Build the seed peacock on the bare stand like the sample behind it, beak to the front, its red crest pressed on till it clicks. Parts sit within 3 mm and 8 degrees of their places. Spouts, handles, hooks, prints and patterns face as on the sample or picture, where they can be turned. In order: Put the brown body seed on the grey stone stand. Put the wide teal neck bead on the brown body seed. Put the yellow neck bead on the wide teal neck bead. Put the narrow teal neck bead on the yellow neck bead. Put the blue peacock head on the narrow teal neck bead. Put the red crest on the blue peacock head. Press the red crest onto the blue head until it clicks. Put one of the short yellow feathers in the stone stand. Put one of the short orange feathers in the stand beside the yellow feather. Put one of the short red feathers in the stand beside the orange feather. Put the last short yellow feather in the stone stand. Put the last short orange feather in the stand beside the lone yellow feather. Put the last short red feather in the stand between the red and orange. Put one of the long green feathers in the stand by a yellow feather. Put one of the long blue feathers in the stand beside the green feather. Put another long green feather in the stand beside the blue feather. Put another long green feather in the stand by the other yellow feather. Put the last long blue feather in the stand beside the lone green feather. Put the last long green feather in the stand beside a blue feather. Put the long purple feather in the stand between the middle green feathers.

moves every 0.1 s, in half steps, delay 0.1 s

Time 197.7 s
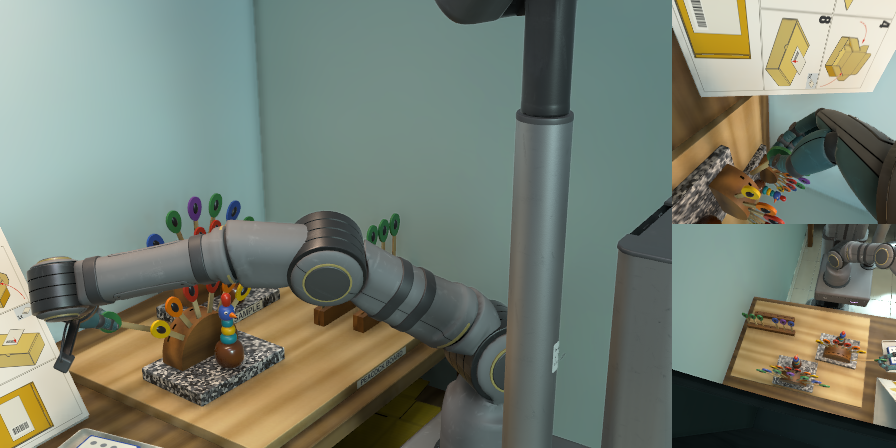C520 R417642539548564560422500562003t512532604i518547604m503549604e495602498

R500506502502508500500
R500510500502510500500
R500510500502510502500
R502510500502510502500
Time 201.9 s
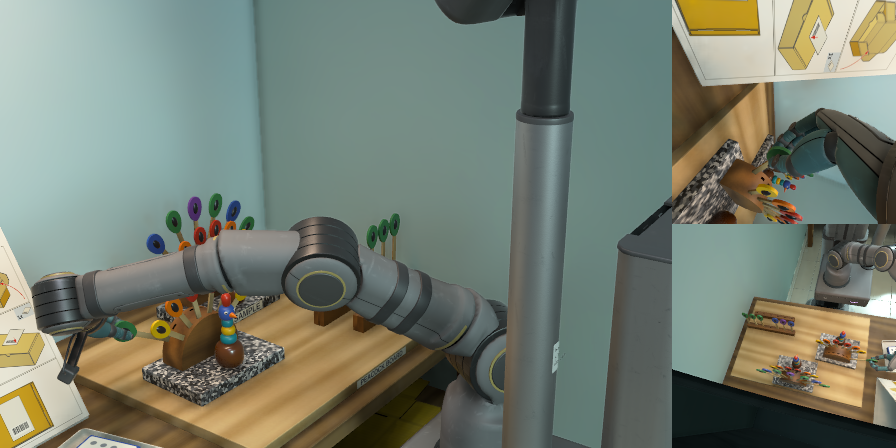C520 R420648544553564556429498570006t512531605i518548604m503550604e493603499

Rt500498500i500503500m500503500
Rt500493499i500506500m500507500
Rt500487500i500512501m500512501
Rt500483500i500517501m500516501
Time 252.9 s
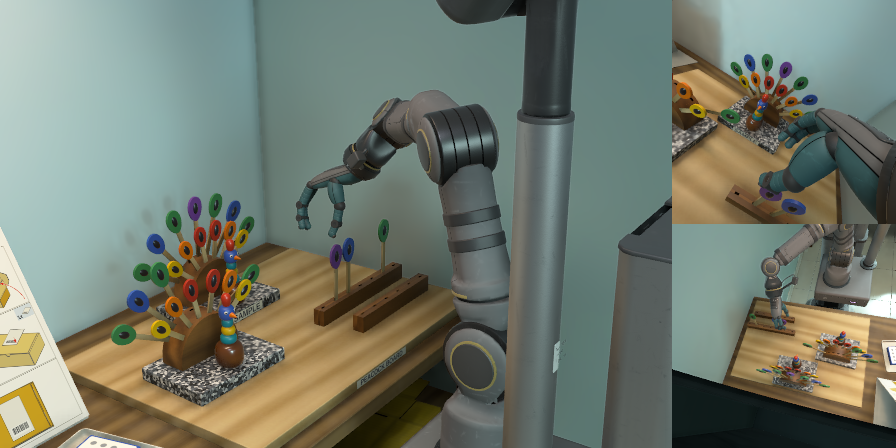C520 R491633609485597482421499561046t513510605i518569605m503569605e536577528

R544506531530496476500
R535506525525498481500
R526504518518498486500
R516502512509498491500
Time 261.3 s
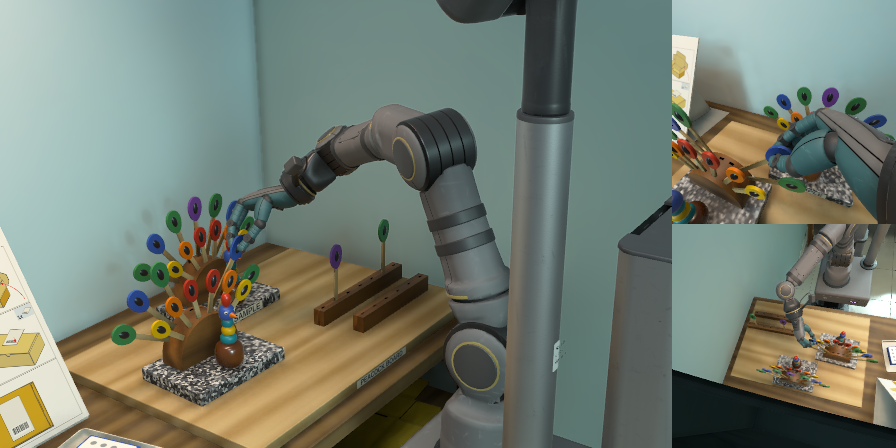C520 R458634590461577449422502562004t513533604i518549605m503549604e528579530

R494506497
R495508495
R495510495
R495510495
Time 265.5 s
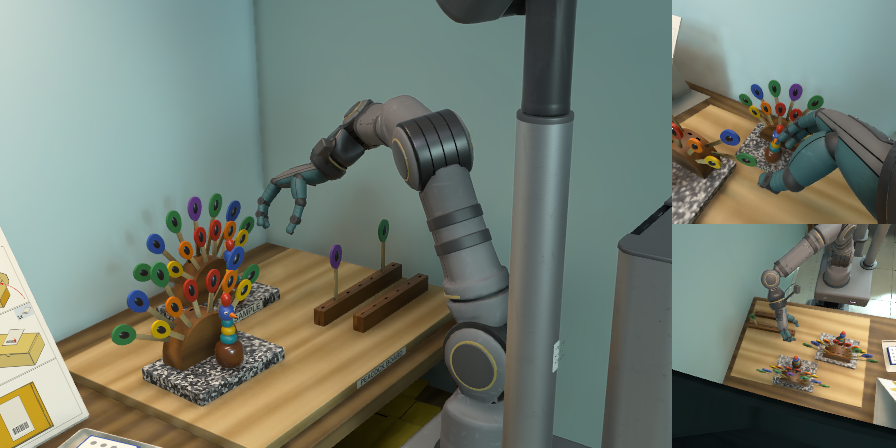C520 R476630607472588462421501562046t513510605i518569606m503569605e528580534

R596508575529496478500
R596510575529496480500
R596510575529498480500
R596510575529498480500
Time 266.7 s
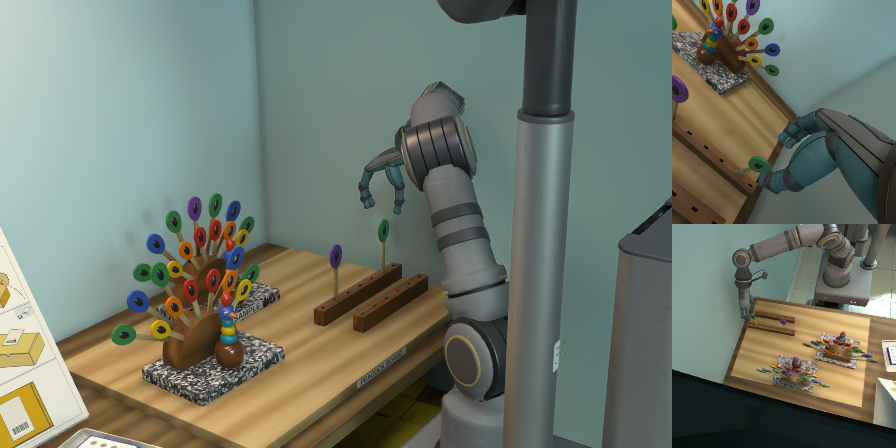C520 R516634636500600500419500559046t513510605i518569606m503569605e531585546

R500504500t500502500i500498500m500498500
R500512500t500508500i500493500m500493500
R500526500t500512500i500488500m500488500
R500536500t500511500i500488500m500489500e490506503
R500542500t500504499i500497499m500498499e489506505
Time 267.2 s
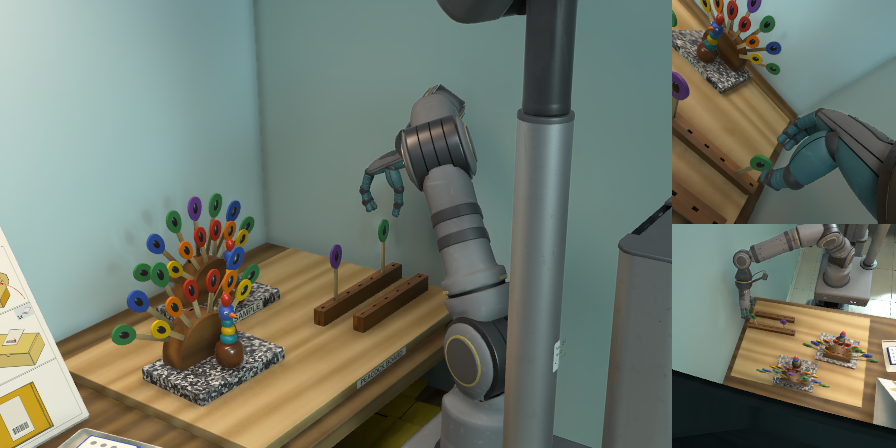C520 R516637636500600500419500559030t513518605i518561606m503561605e531585546

R500540500t500501500i500498500m500498500
R500532500t500500499i500498500
R500524500t500505499i500495500m500497500
Rt500502500i500498500
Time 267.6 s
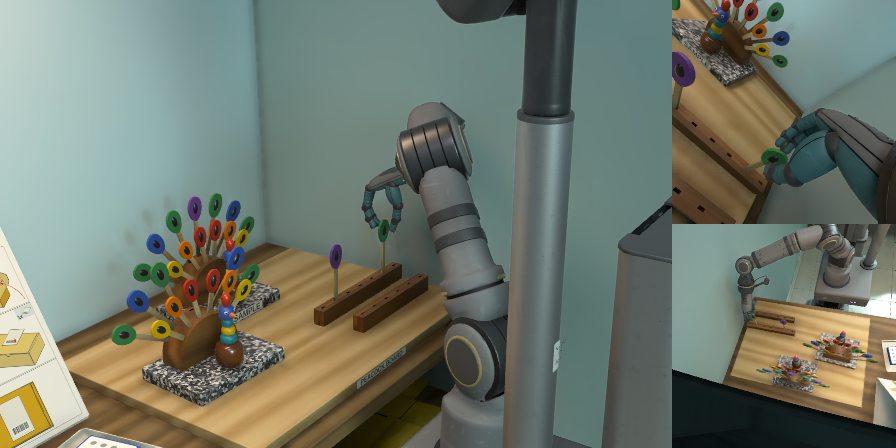C520 R516645636500600500419500559022t513522604i518556605m503557605e530586547

Rt500502500i500498500
Rt500505499i500496499m500498499
Rt499500500i500499500m501500500
Rt500499500i500502500
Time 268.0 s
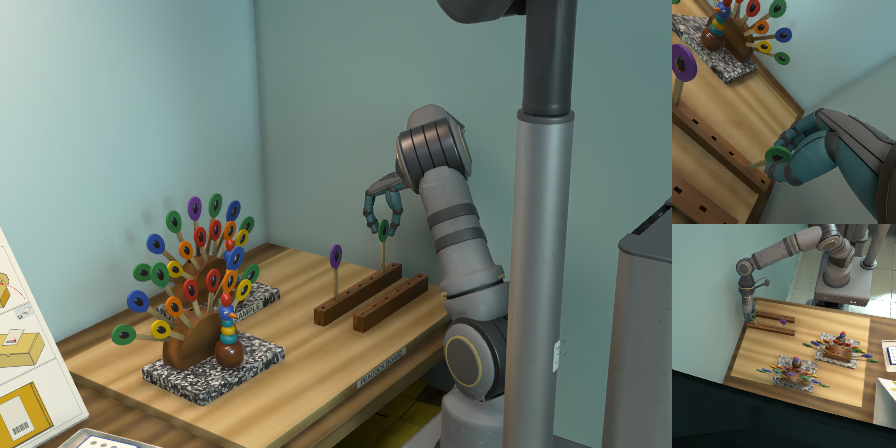C520 R516645636500600500419500559016t513525604i518553605m503555605e530586547

Rt500502501i501498500m500497500
hold
hold
Rt500505500i500496499m500496499
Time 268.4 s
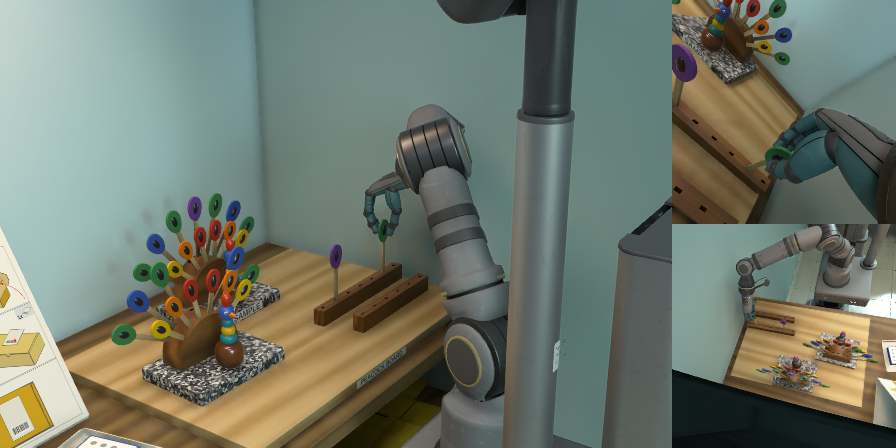C520 R516645636500600500419500559012t513527605i519551605m503552605e530586547

Rt500505499i499496499m500496499
Rt501506499m500496499
Rt501506499i500497499m500496499
Ri500497499m500496499
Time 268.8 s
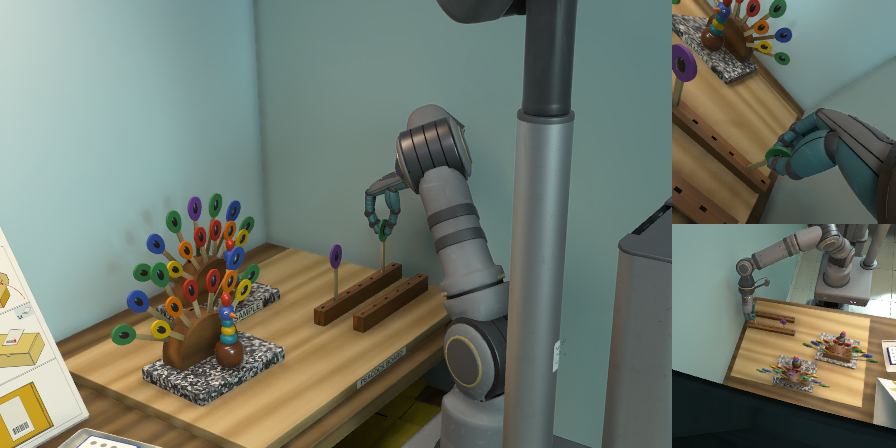C520 R516645636500600500419500559005t513531604i518548604m503549604e530586547

Rt500506499
Rt500508498
Ri500497500
Rt499508497i500498500
Ri499497499m500496498
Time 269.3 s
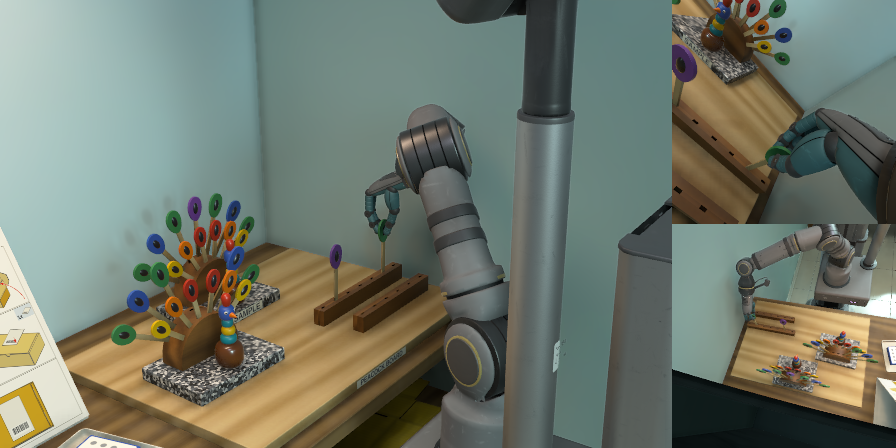C520 R516645636500600500419500559004t513532605i518548605m503548604e530586547

hold
hold
R500496500
R500488500
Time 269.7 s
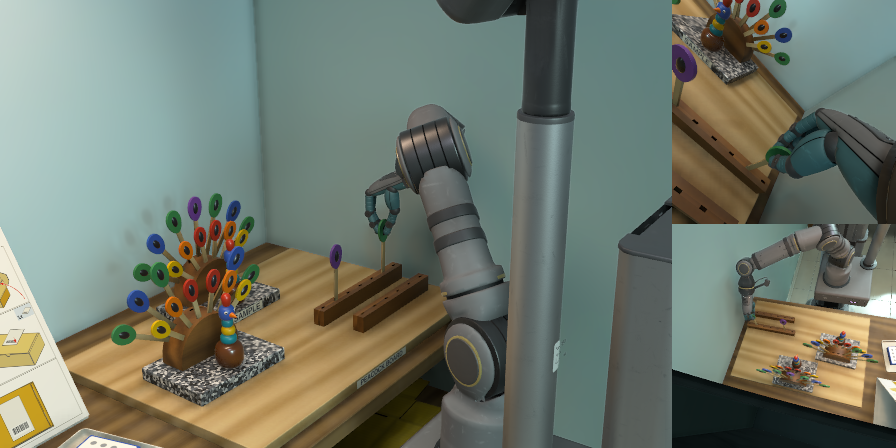C520 R516645636500600500419500559004t513532604i517548605m503548604e530586547

R500476502
R500464502
R498454500
R494448497
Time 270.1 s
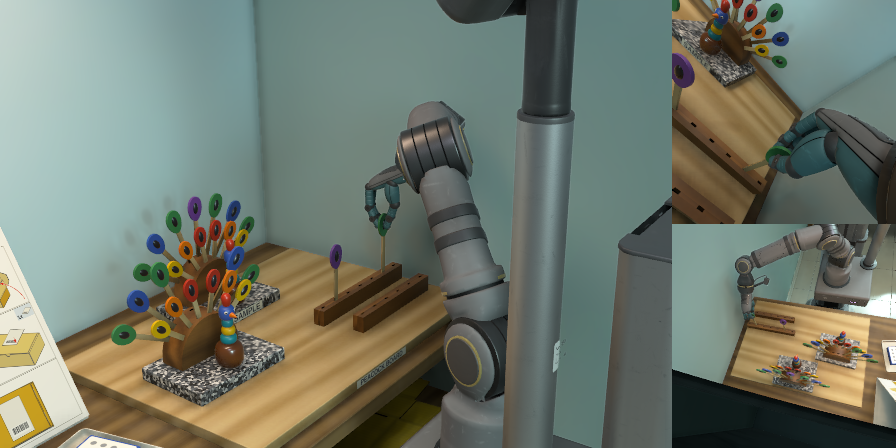C520 R516639636500600500419500559004t513532604i517548605m503548604e530586546

R483446491498502502500
R468446483495502503500
R448450470491502505500
R427450461489500506500
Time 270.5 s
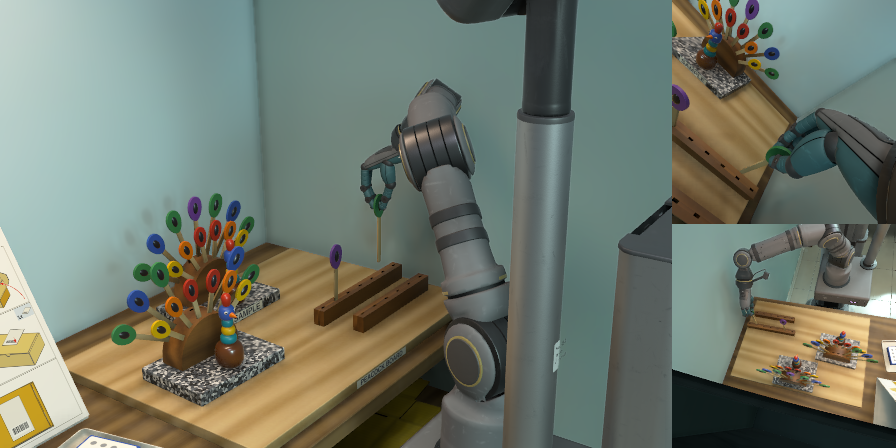C520 R512631634498600498420500560004t513532604i517548605m503548604e530584543

R412454455487500508500
R402458453486502510500
R398460453486502510500
R396464453486502510500
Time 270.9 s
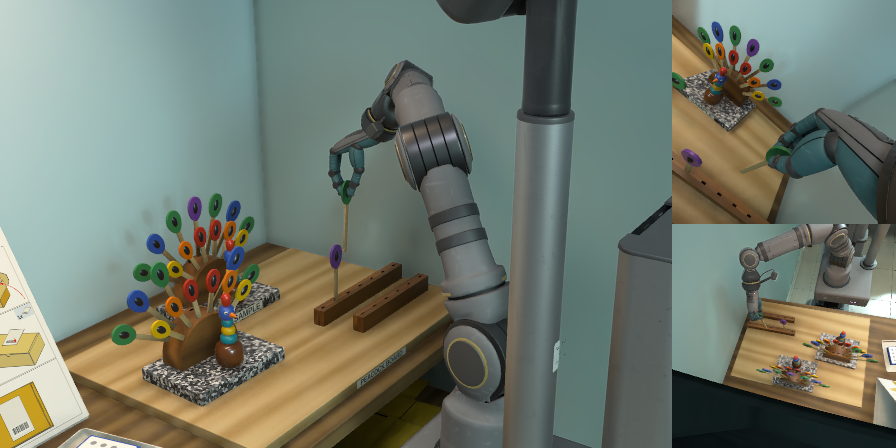C520 R495622626493599490420500560004t513532604i517548605m503548604e528583539

R394466452486502510500
R394472450486502510500
R397476447486502510500
R399482441486502512500e477500478
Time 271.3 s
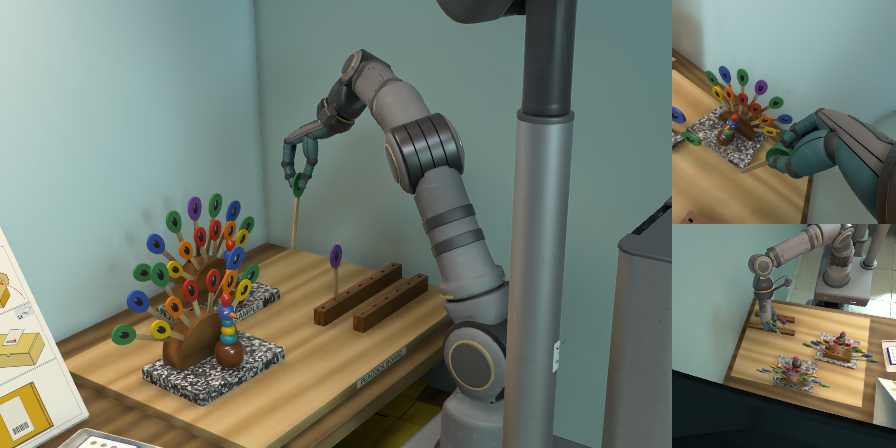C520 R473616615486597481421500561004t513532604i517548605m503548604e524583537

R405490434488502510500
R412500425489502508500
R425510414491500507500
R440518409493500505500
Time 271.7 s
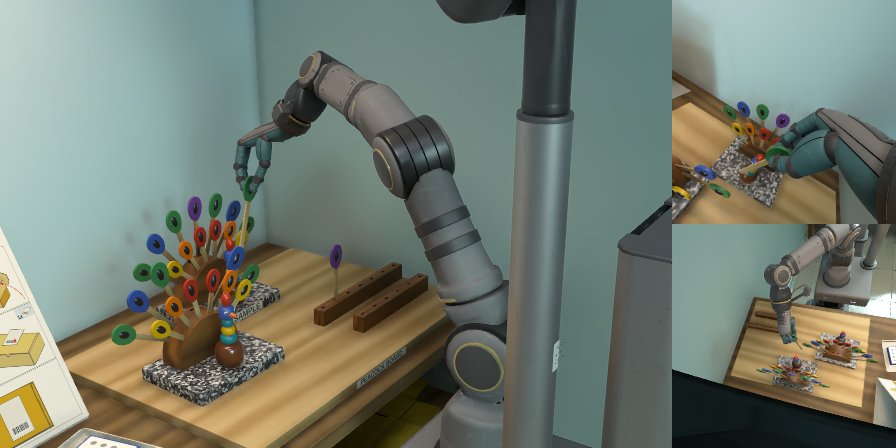C520 R456615602480595474422500562004t513532604i517548605m503548604e522581530

R457524409
R472526417
R485522437
R494516457
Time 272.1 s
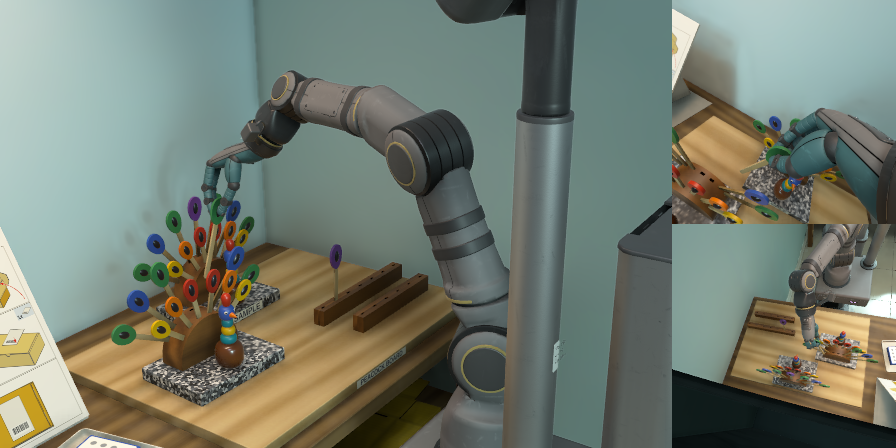C520 R449620586479594473422500562004t513532604i517548605m503548604e529577522

R497510479
R499504492
hold
hold
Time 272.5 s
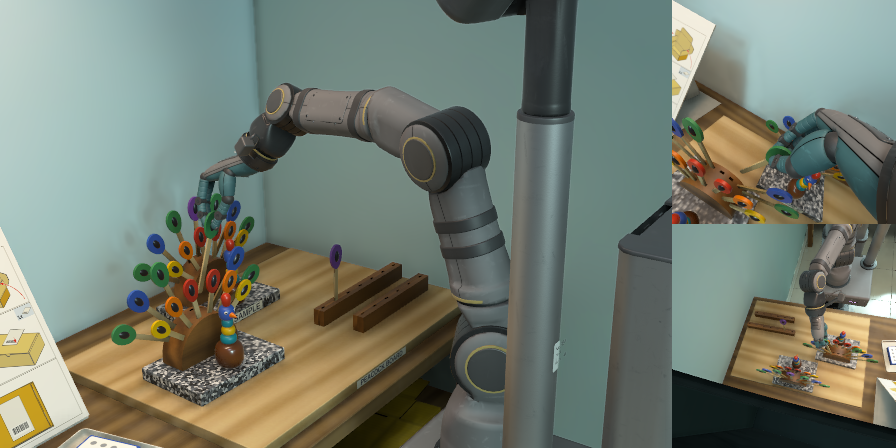C520 R449621583479594473422500562004t513532604i517548605m503548604e531576521

hold
hold
hold
R501500504
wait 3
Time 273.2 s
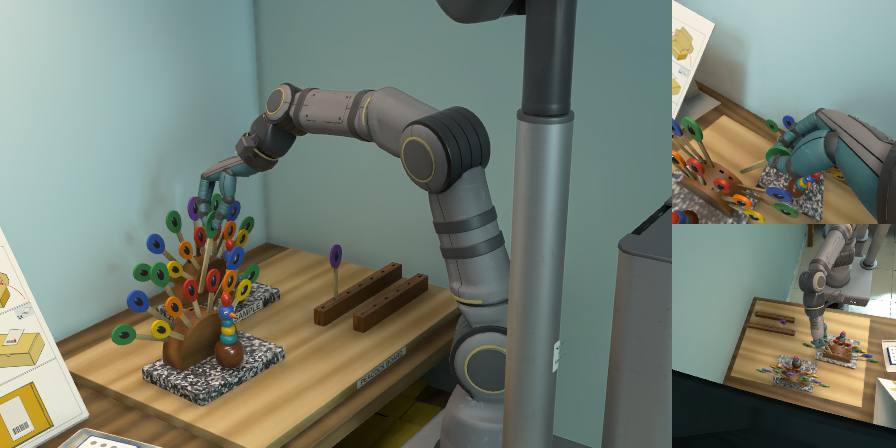C520 R449621584479594473422500562004t513532604i517548605m503548604e530576521

hold
R500502498
R503504494
R503506492498500500500
R503508492
R503508494498502500500
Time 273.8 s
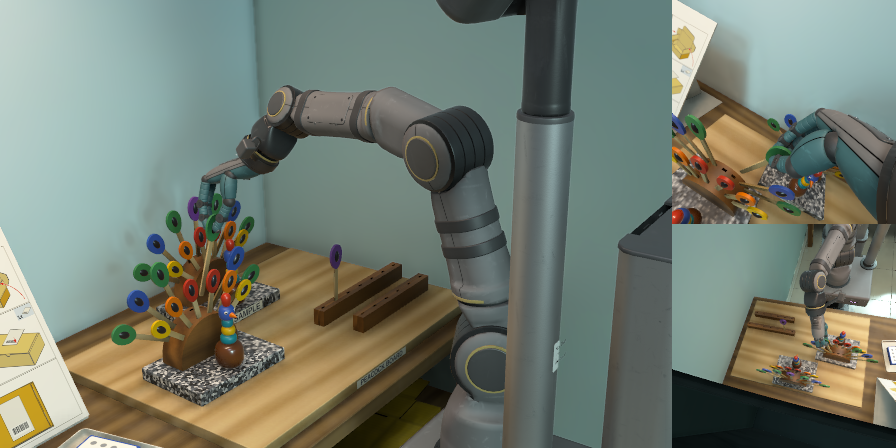C520 R450622582479594472422501562004t513532604i517548605m503548604e531576521

R503508492
R503508492498502500500
R503508492
R503508496498500500500
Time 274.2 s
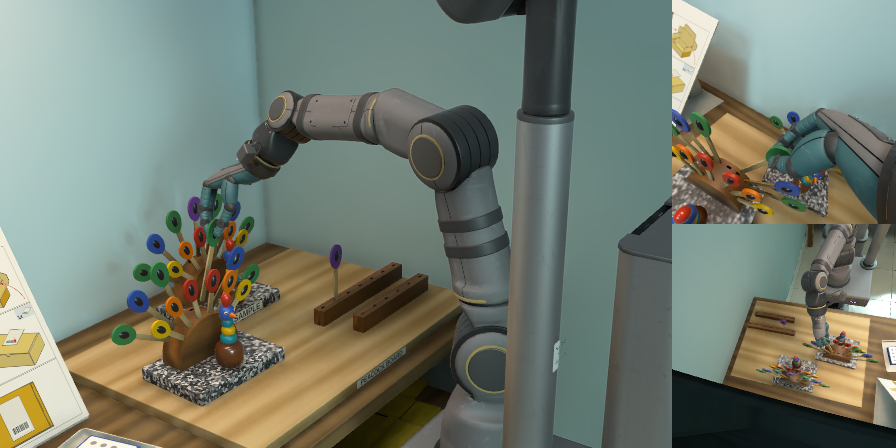C520 R450624581479594472422501563004t513532604i517548605m503548604e533576520

R500506500
R498504502
R498504500
R498504500
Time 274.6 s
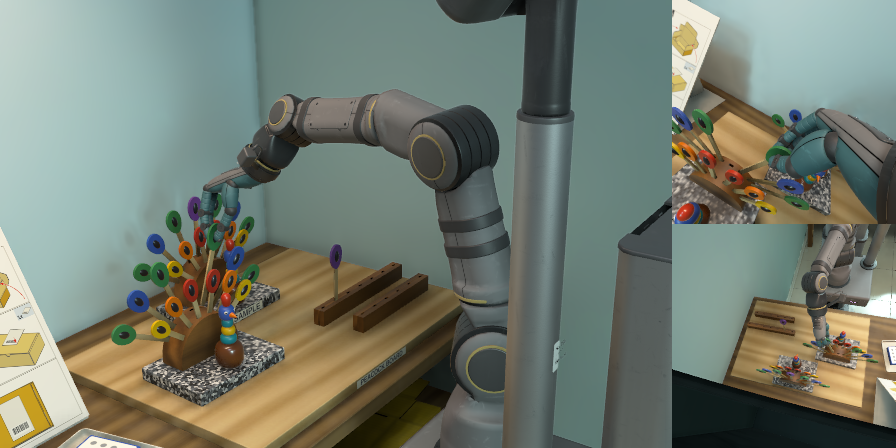C520 R450625580479593471422502563004t513532604i517548605m503548604e533576520

R498504500
R498504502
R500504502
R500504500
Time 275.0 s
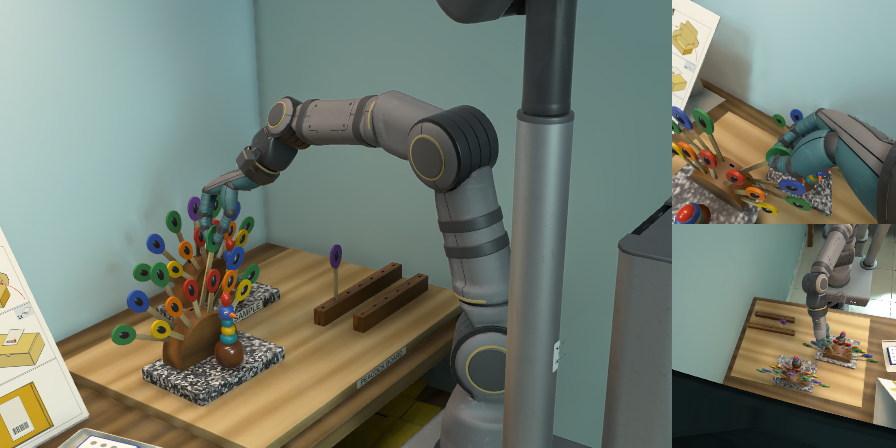C520 R450626580479593471422502563004t513532604i517548605m503548604e533576520

R500506500
R498508498
R496508499
R496510499
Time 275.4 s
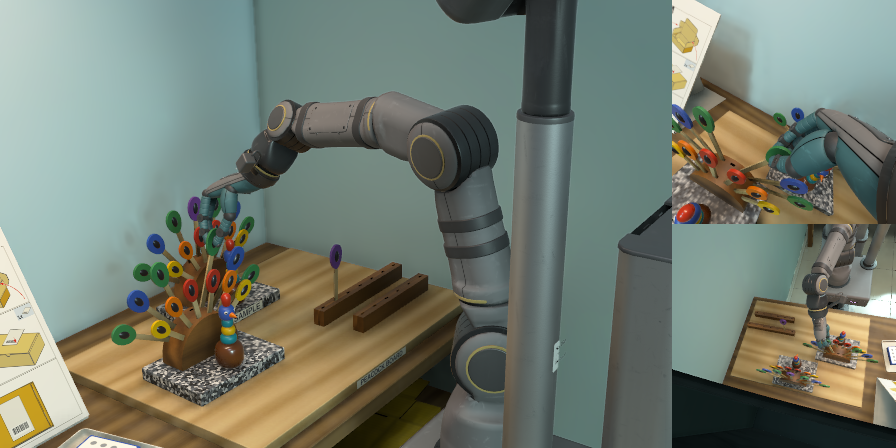C520 R449627580479593471422502563004t513532604i517548605m503548604e532576520

R496510499
R496512499
R496512499
R496512499
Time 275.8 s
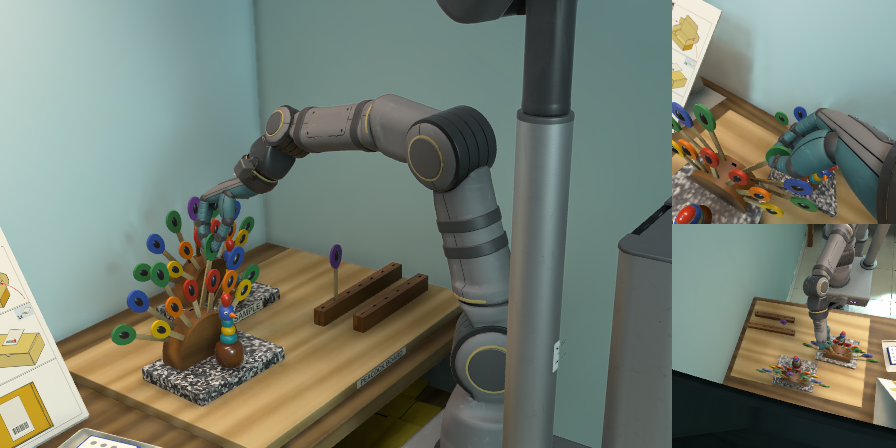C520 R448629580479593471422502563004t513532604i517548605m503548604e532576520

R498510498
hold
hold
hold
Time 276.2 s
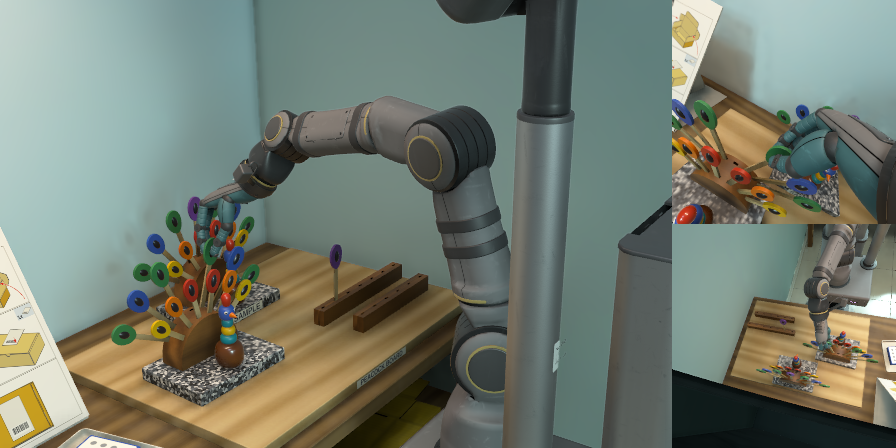C520 R448630579479593471422502563006t513531604i518549604m503549604e532576520

Rt500506498
Rt500503499i500499499m500499499
Rt500499500i500501500m500501500
Rt500499500
Rt500498500i500502500m500502500
Rt500498500i500503500m500503500
Rt500495500i500505500m500505500
Rt500489500i500511501m500511501
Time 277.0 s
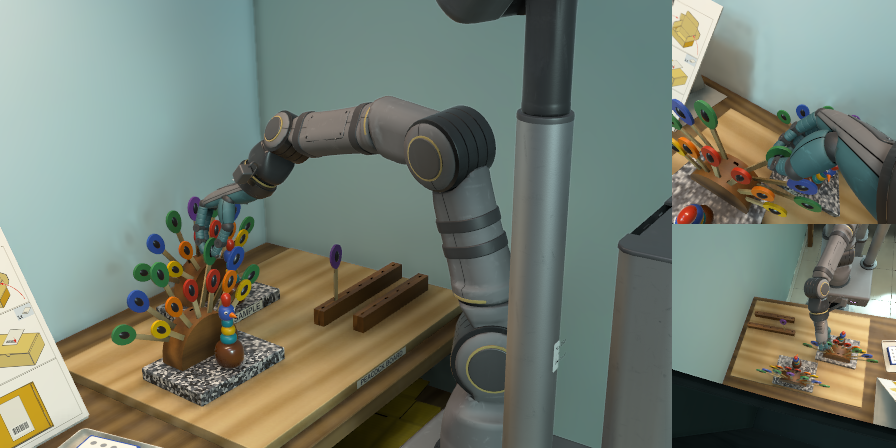C520 R448630579479593471422502563011t513529604i518552604m503552604e532576520

R500500502t500484500i500516501m500516501
Rt500484500i500515501m501515501
Ri500509500m501509501
hold
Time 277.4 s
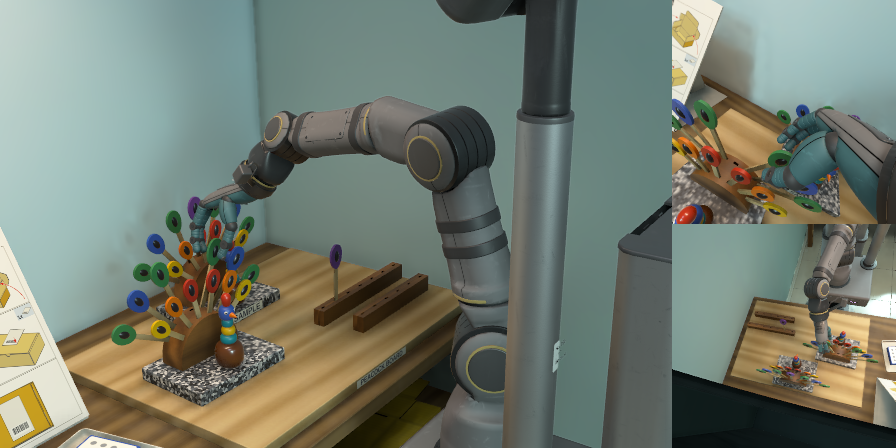C520 R448631579479593471422502563043t513512605i518568606m503568605e532576520

hold
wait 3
R500498502
R500496502
R502496502
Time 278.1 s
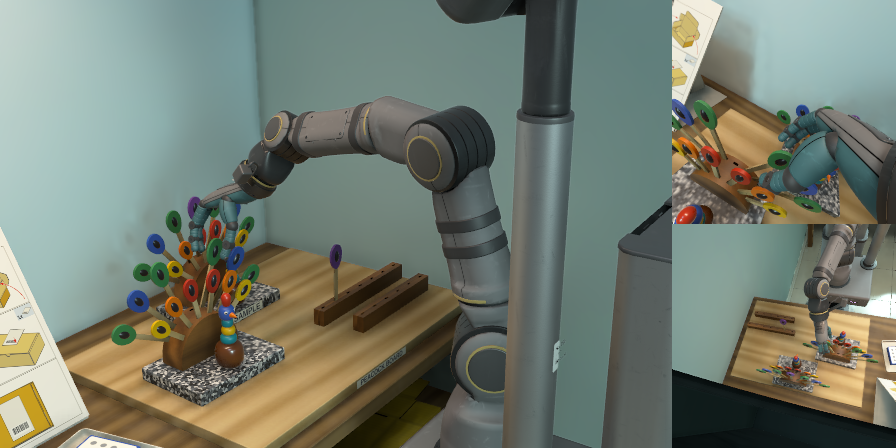C520 R448630579479593471422502563046t513510604i518569605m503569605e532576520

R502494502
R503490505
R505480507
R506470511
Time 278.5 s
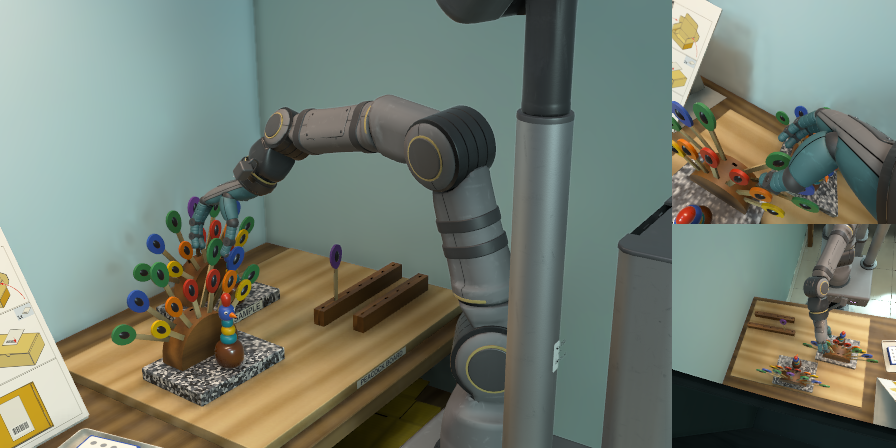C520 R449628580479593471422502563046t513510604i518569605m503569605e532576520

R512466518
R518466527502500498500
R533476537505498497500
R548490547509498493500
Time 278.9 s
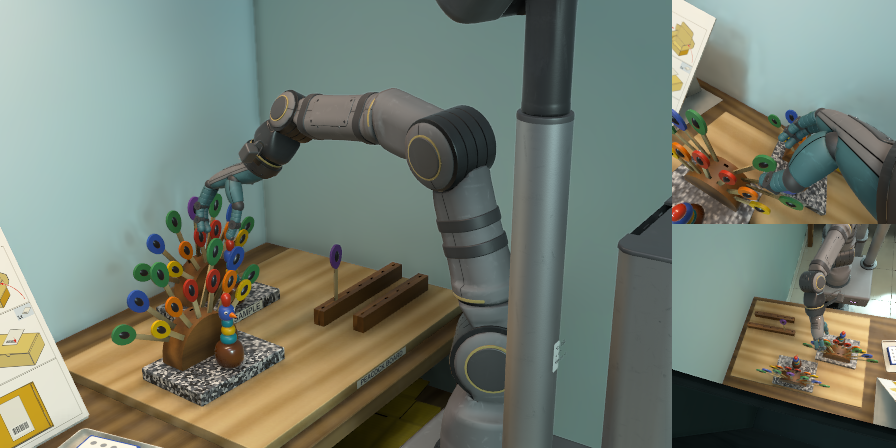C520 R453622585480594473422502562046t513510604i518569605m503569605e532576521

R565508554513498492500
R579522558516498488500
R591528556518496486500
R598530551520496487500
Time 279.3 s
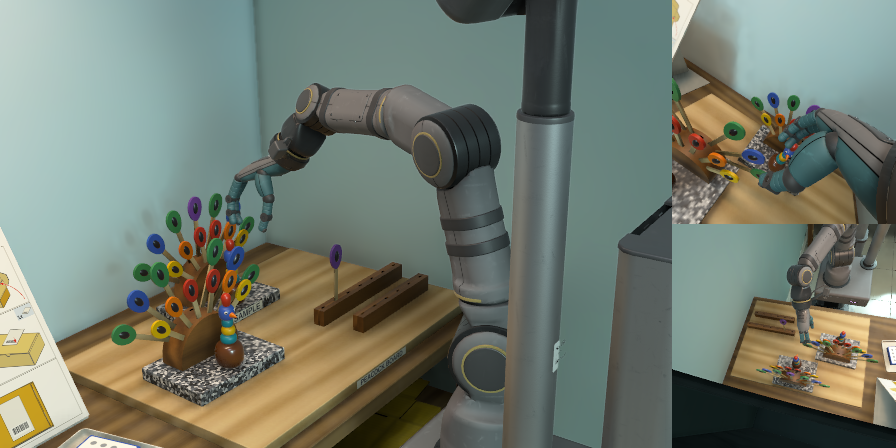C520 R466626594487597481421501561046t513510604i518569605m503569605e535576522

R600530547520496487500
R603530545520498487500
R593528544518498486500
R583524538516498488500
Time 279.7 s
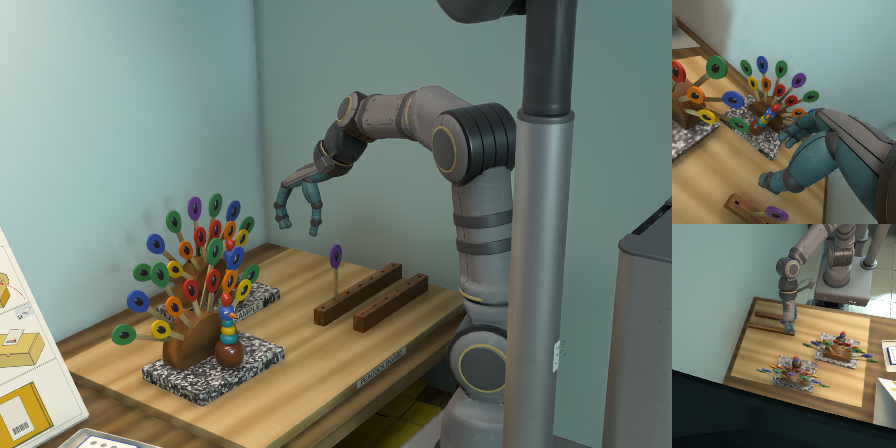C520 R485631603495600494420500560046t513510604i518569605m503569605e541575521

R562518531512498490500
R541512522509498493500
R522506513
hold
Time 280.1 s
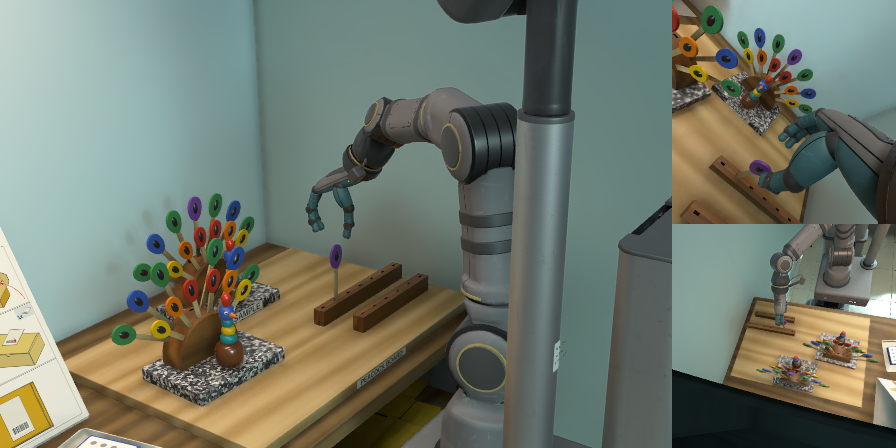C520 R495634607500600500419500559046t513510604i518569605m503569605e542575521

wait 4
R498500500
hold
hold
R498502502
hold
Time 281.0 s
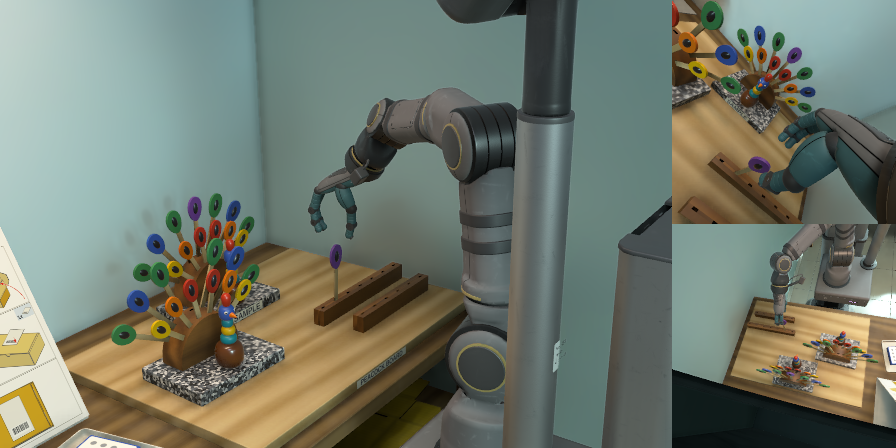C520 R495634607500600500419500559046t513510604i518569605m503569605e542575521

hold
R500504500t500503500i500498500m500498500
R502512500t500509500i500493500m500493500
R502526500t500513500i500488500m500488500
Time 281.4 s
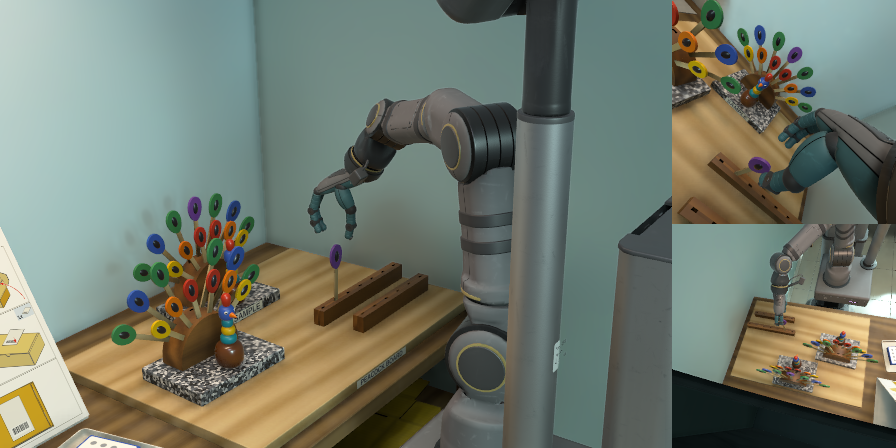C520 R495635607500600500419500559041t513513605i518567605m504567605e542575521

R502536502t500508500i500491500m500491500
R500542502t500504499i500497499m500498499
R500542500t500500499i500498500m500498500
R500534500t500499500i500499500m500499500
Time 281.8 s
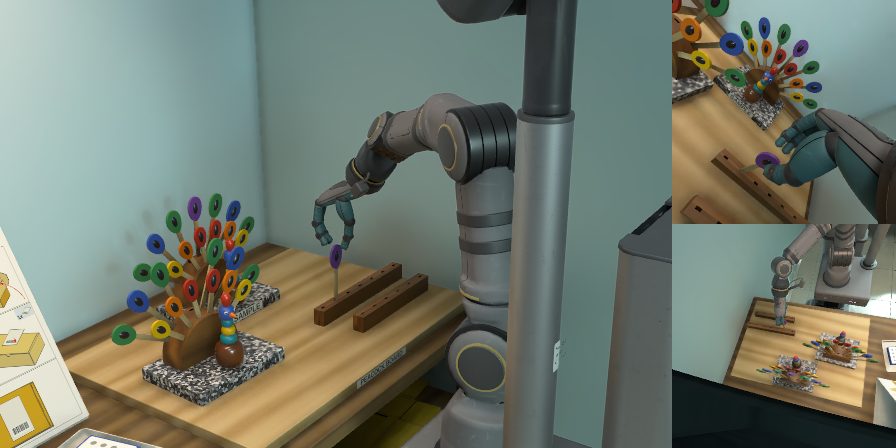C520 R495642607500600500419500559025t513521604i518558605m504559605e540575522

R500522500t500503500i500497500m500497500
R500512502t501508499i500495499m500497499
Rt500503500i500498500m500498500
Rt500501500i500499500
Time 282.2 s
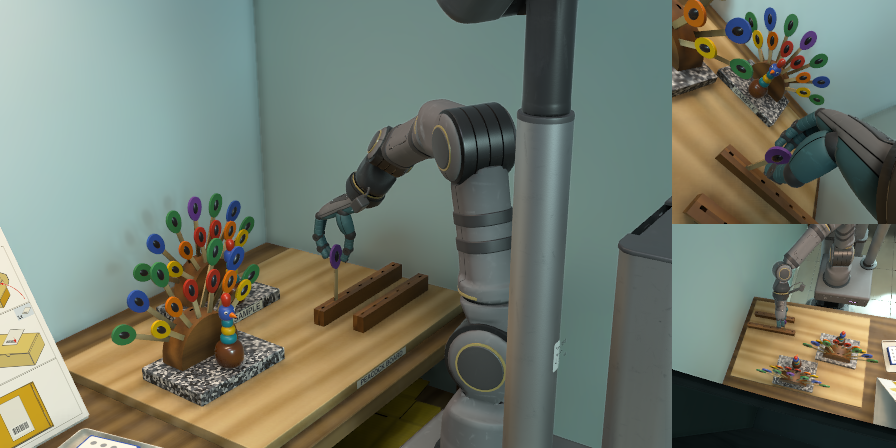C520 R495645607500600500419500559018t513525604i518555605m504556605e539575523

Rt499498501i500501501
Rt500501500i500499500
Rt500503500i501498500m500497500
Rt500504500i501497500m500496499
Ri501497500m500496499
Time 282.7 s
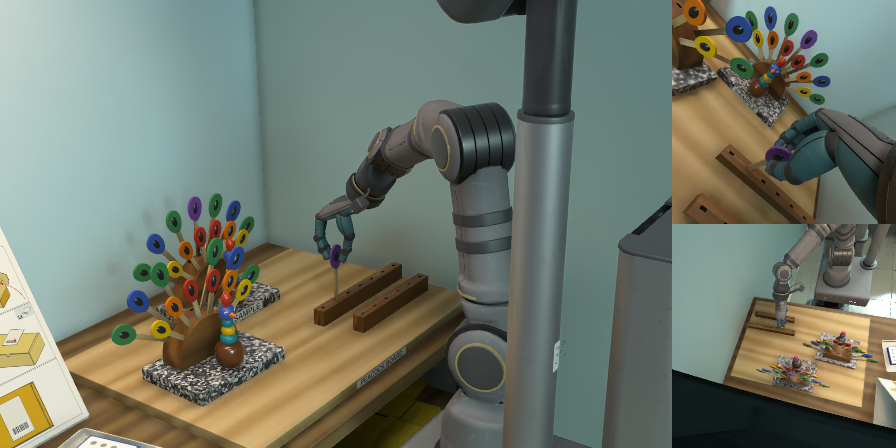C520 R495645607500600500419500559015t513526604i518553605m504554605e539575523

Rt500504500i500497499m500495498
Rt500504500i500496499m500496499
Rt500505500m500496499
Rt500505500i500497500m500496499
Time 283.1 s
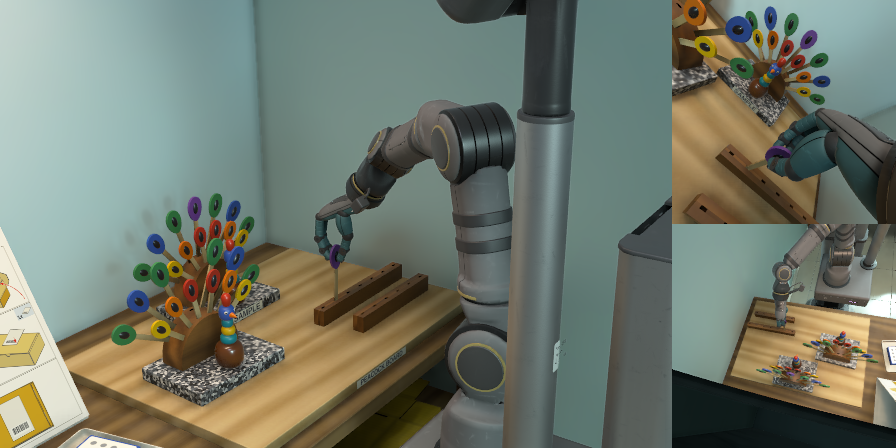C520 R495645607500600500419500559007t513530604i519549604m504549604e539575523

Rt500506499i499497500m500496499
Rt500508498i499497499
Rt500509498i499496499
Rt500509497i499495498
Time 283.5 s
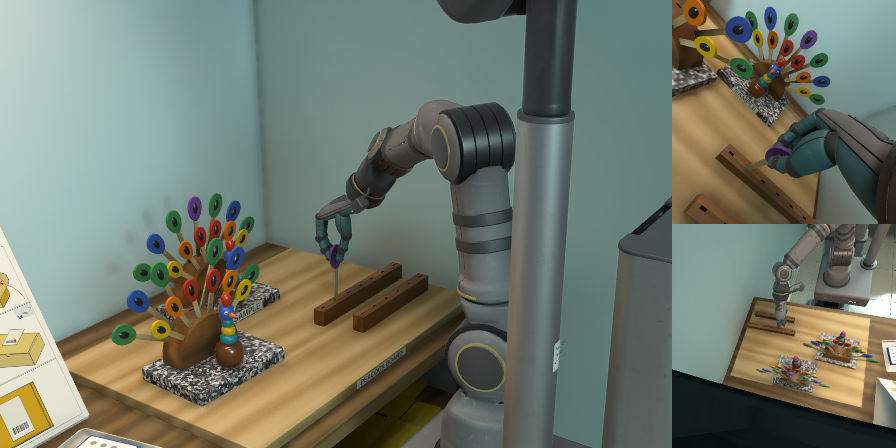C520 R495645607500600500419500559004t513532605i518548605m503548604e539575523

Rt499509497
Rt499510497m500496498
hold
R500498500
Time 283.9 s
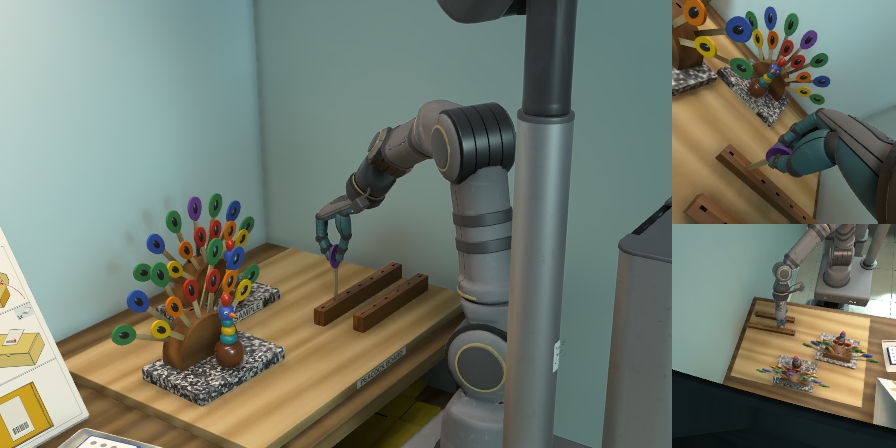C520 R495645607500600500419500559003t512532605i517548604m503548604e539575523

R500494500
R500488500
R500476502
R500464502
R498452502
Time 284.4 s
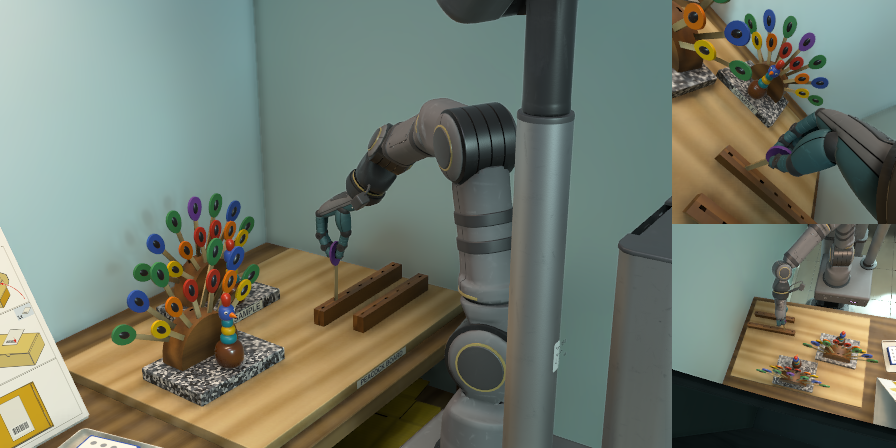C520 R495641607500600500419500559003t512532605i517548604m503548604e540575522

R494446501
R481440503
R465436505
R443432504
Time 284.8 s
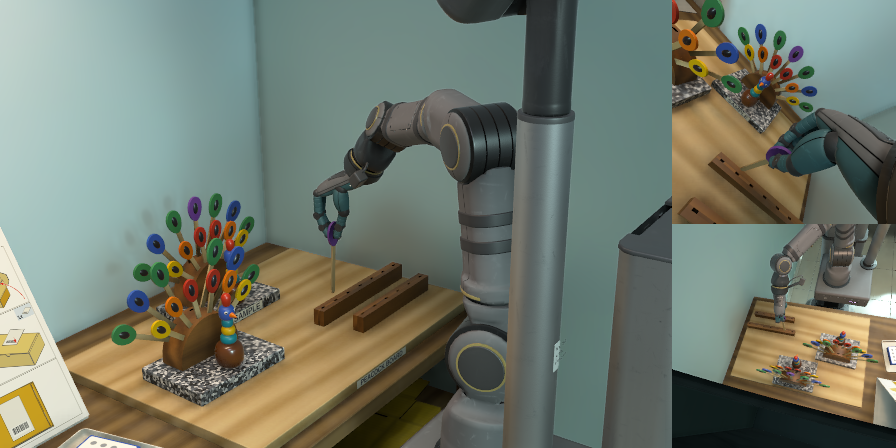C520 R492631608500600500419500559003t512532605i517548604m503548604e541575522

R421432501500502500500
R406434492
R397440485500502500500e444512508
R392448476
